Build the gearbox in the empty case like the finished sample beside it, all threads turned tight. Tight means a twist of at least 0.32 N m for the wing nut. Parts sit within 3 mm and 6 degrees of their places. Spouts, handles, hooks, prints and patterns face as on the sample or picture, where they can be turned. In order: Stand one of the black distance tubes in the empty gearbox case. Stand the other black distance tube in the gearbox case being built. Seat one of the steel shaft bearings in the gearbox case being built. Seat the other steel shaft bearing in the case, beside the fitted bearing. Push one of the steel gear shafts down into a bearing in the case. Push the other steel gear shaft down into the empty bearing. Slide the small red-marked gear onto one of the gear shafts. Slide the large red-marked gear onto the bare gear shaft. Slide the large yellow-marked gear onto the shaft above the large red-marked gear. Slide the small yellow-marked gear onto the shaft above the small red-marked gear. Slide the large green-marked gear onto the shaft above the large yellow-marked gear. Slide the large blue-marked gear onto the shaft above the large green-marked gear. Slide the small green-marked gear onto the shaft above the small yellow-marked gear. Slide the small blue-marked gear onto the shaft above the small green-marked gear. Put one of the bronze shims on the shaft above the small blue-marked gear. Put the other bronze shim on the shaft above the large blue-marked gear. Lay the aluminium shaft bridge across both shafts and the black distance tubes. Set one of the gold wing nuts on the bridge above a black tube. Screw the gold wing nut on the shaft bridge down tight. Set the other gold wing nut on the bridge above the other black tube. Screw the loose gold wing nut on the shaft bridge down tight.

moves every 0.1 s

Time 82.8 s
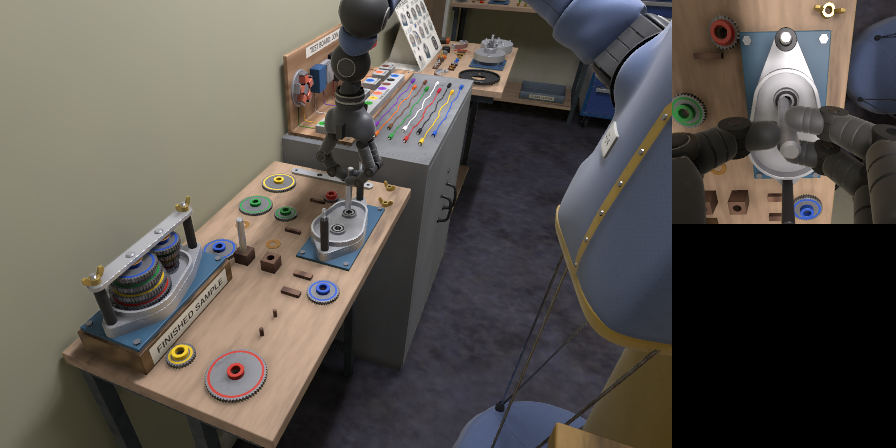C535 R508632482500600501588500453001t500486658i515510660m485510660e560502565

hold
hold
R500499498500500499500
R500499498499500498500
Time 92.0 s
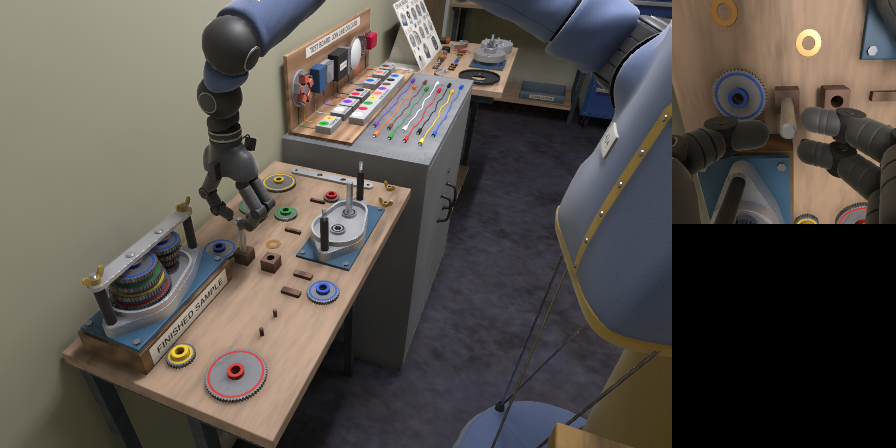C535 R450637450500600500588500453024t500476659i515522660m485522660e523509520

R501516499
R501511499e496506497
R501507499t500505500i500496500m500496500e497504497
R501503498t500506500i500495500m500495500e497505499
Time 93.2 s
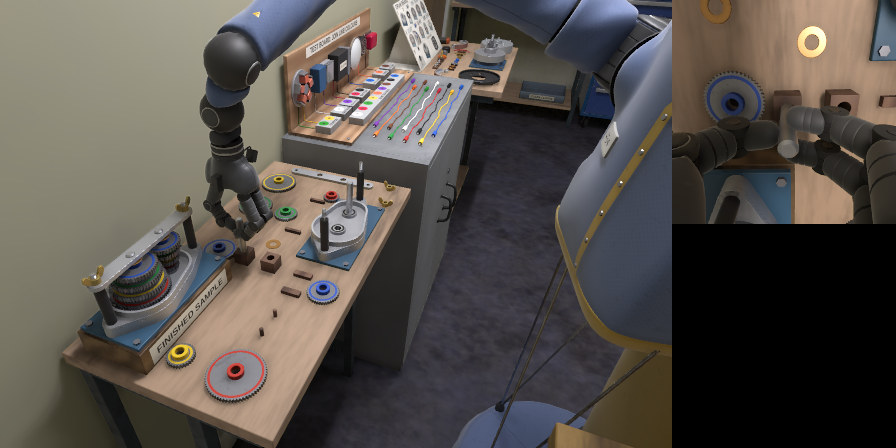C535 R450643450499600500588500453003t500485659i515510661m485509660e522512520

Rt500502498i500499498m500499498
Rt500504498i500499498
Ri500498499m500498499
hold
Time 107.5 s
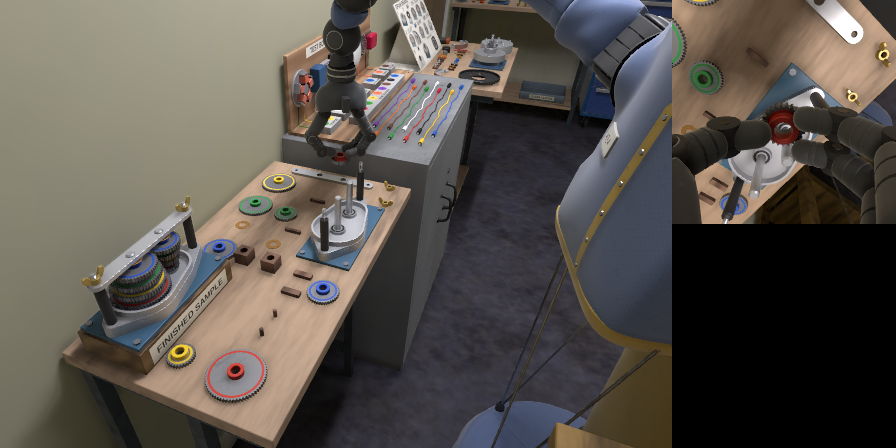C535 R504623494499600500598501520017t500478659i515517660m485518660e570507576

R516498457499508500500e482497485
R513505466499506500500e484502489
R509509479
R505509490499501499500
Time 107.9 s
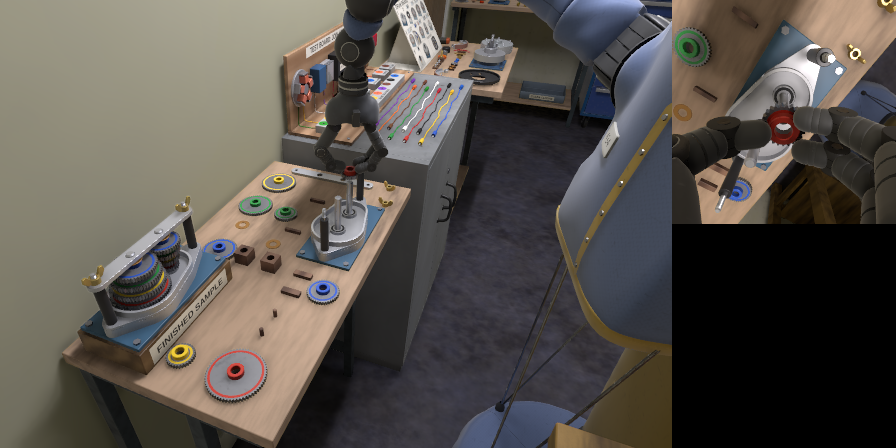C535 R509625482499600500599501513017t500478659i515517660m485518660e563506570

R502505497
hold
hold
hold
R500500498499501501500
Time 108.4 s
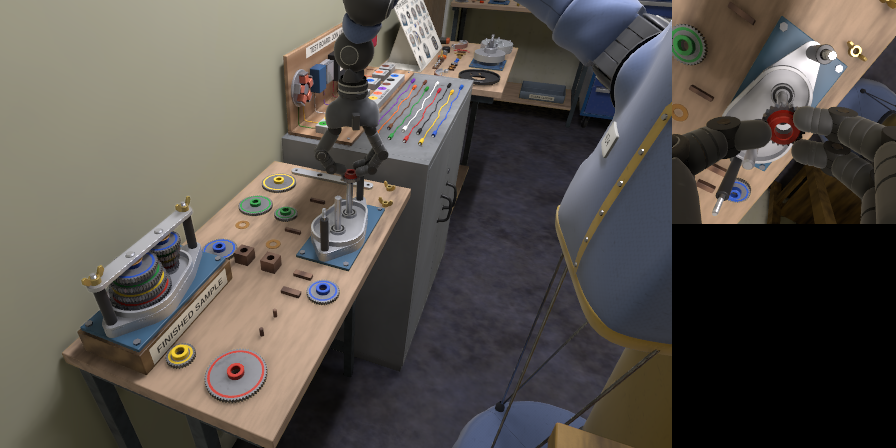C535 R509626482500600499599500512017t500478659i515517660m485518660e562507570

R499503498498501501500
R500506499
R500510499
R501515498
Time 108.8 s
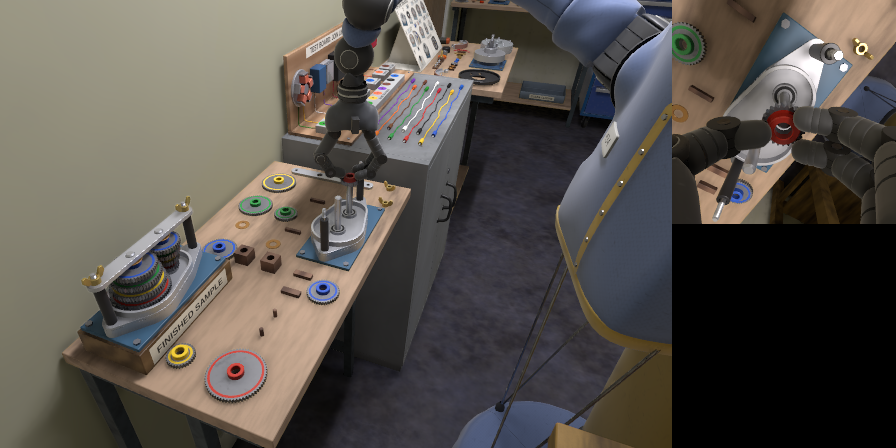C535 R508630482499600497599501512017t500478659i515517660m485518660e562510571

R501520498
R500526499e493516502
R500530500e491518501
R500527500e492518501
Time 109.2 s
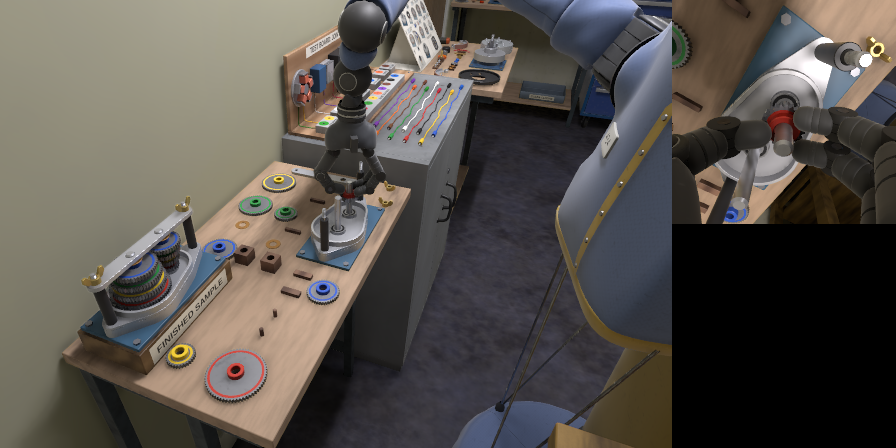C535 R508641482499600497599501512017t500478659i515517660m485518660e558516571

R501523499e494516502
R501516499
R501510499t500507496i500494497m500494497
R501502499t500502499i500498499m500498499
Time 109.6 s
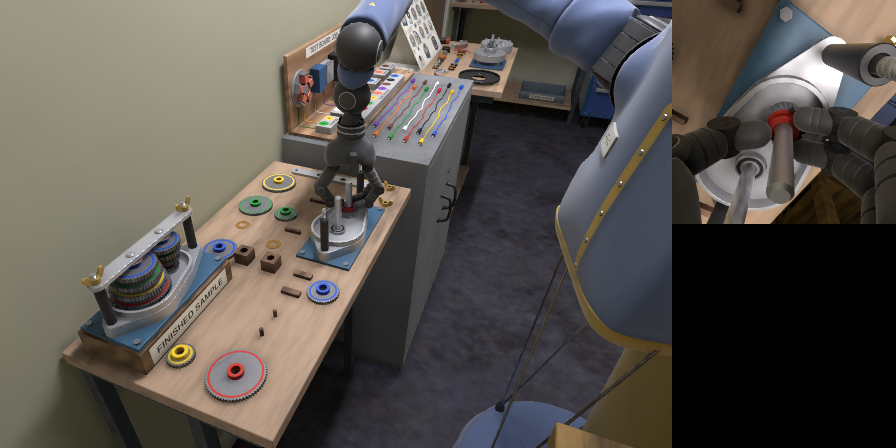C535 R508649482499600497599501511017t500478659i515517660m485518660e555521571

Rt500499500i500501500m500501500
R501497498t500498500i500502500m500502500
Rt500496500i500504500m500504500
R500498499t500494500i500509500m500508500
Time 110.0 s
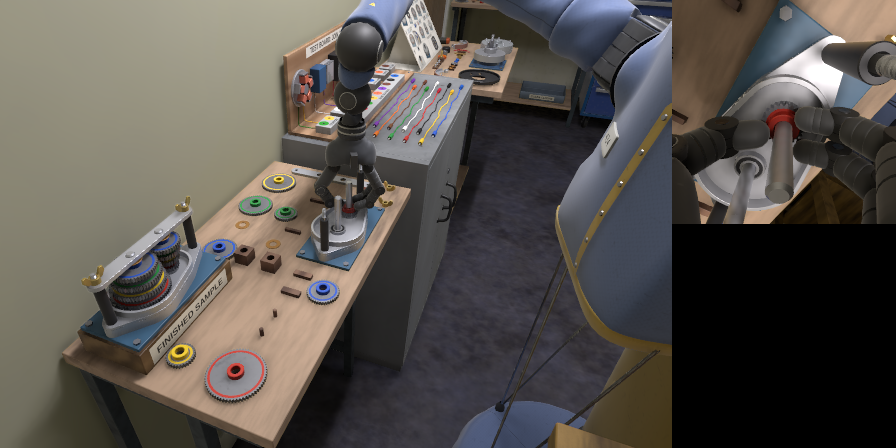C535 R508649482499600497599501511021t500476659i515518660m485519660e555521571

Rt500496500i500507500m500506500
Rt500499500
hold
R501498499
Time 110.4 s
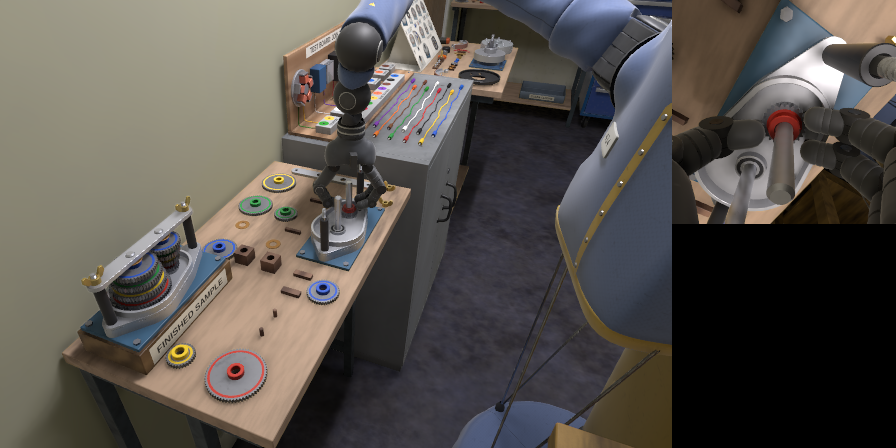C535 R508649482499600497599501511030t500473659i515525660m485525660e555521571

R501494499
R501488498
R501477498
R501468499e511483502
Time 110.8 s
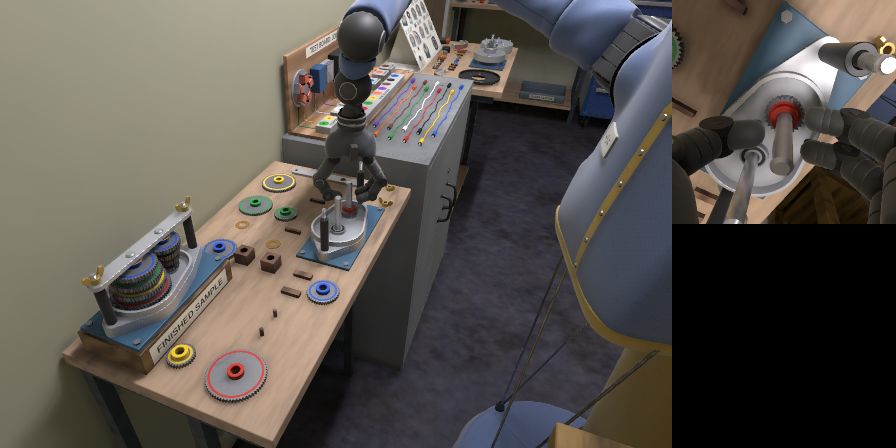C535 R508642482499600497599502512030t500473659i515525660m485525660e557518571

R501461499e513479501
R500458498t500498500i500503500m500503500e513478500
R498464494e508482497
R495472488
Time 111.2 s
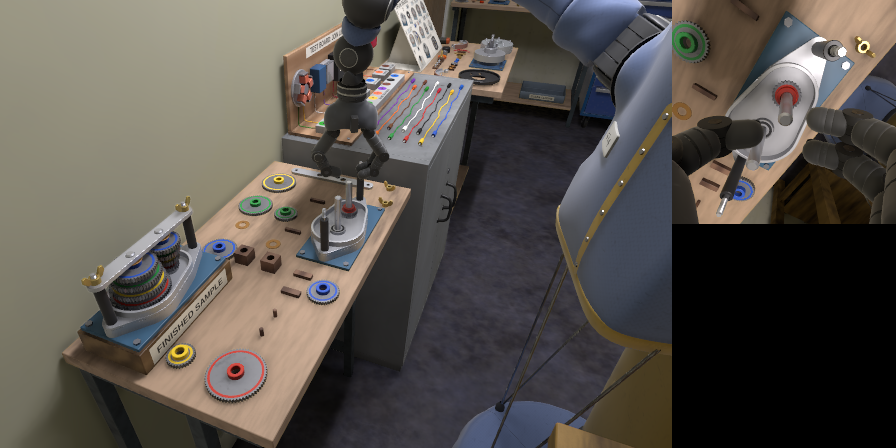C535 R508627480498600497599502511034t500471659i515528660m485528660e562509570

R489480475
R484486463500501499500
R481493454e467492464
R479497450501501500500e464493459
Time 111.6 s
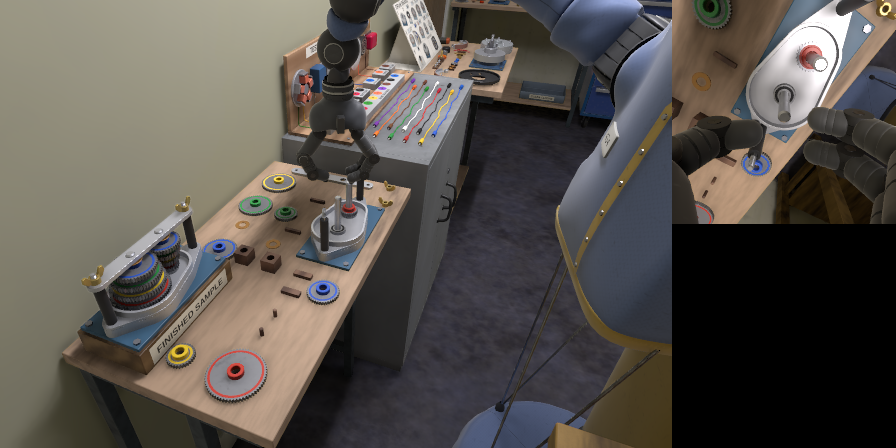C535 R500622465500600497599501510035t500471659i515528660m485528660e552504559

R479500450e464498459
R479503451500501500500e466503460
R478504451e468504459
R478506451500501501500e469506458
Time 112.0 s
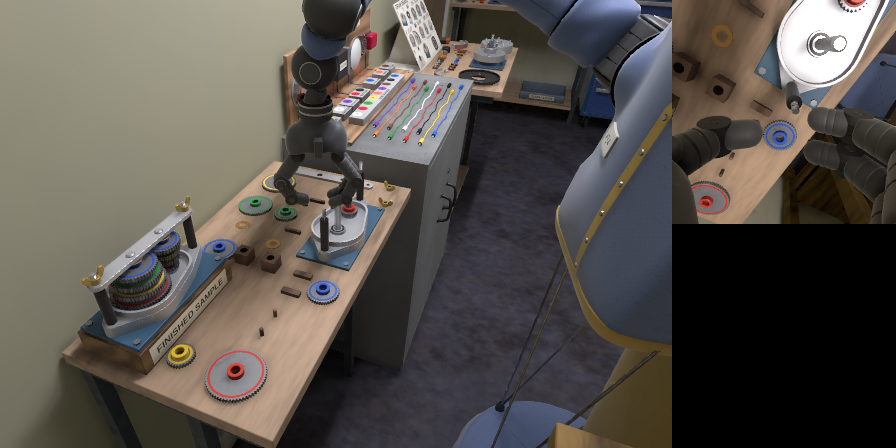C535 R492623447500600498600500509035t500471659i515528660m485528660e537503539

R479508451500502501500e470508457
R479509451e473508457
R479510451500501501500
R479511451
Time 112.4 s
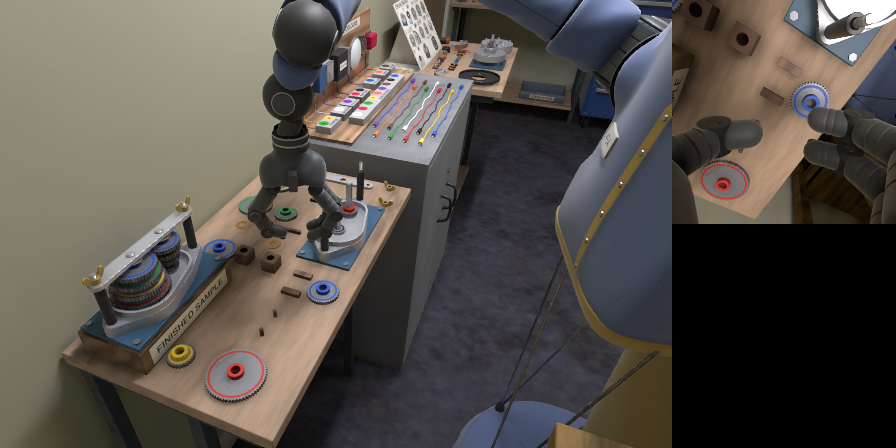C535 R481628423500600499600500507035t500471659i515528660m485528660e524506519

R479512452500501501500
R480513452
R480514452500501501500e481515453
R480516452500501501500e483515452
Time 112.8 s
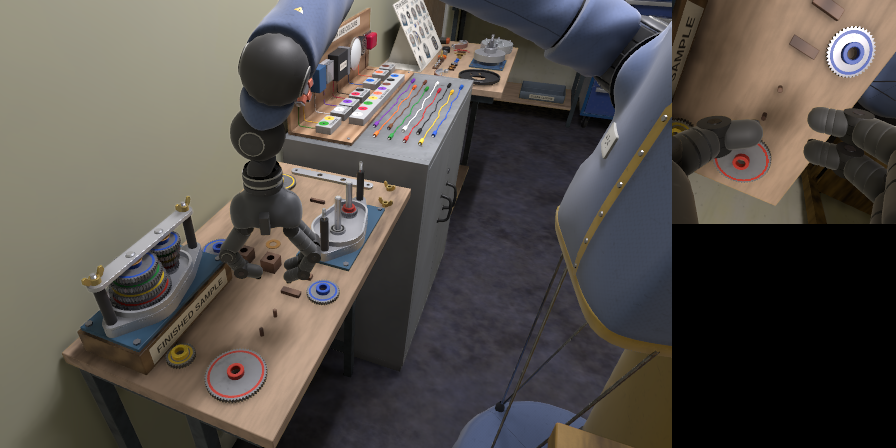C535 R472633406501600500600500506035t500471659i515528660m485528660e515511498

R480518453500501501500e484518452
R480519454500501501500e486520453
R481522456500501501500e488523454
R483524459500501501500e490524456
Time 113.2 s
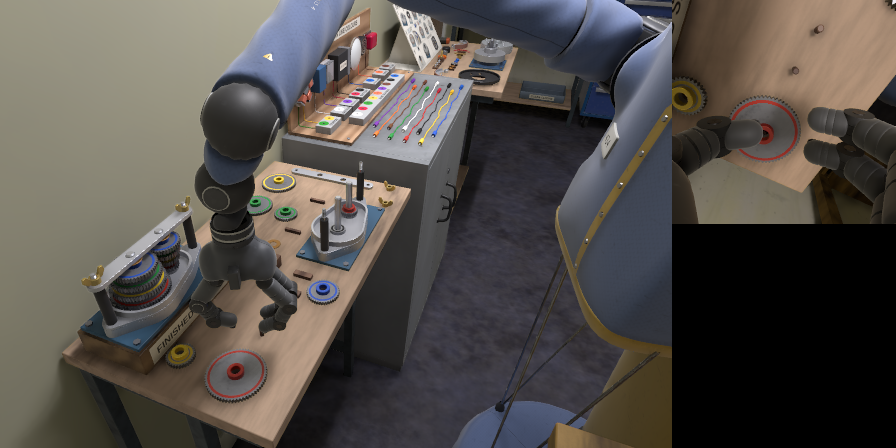C535 R462644384501600500600499504035t500471659i515528660m485528660e509519477

R486525468
R490523477
R495519487
R498512495
